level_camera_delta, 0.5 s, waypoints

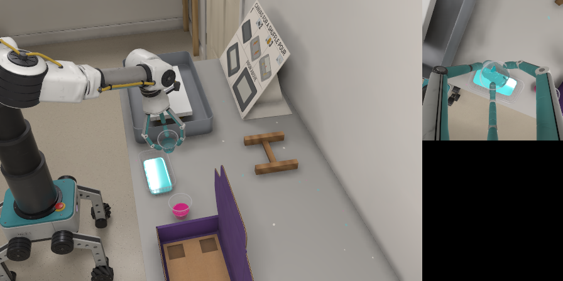R -136 936 1024, 15 99 6, 18 3 -98, 51, tips 0 -31 199, 28 17 199, -28 16 199. Base. Camera 1044, 0 67 74, 100 0 0

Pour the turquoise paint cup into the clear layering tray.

R548513493479456493485t500511498i485491497m514492496 B500500500
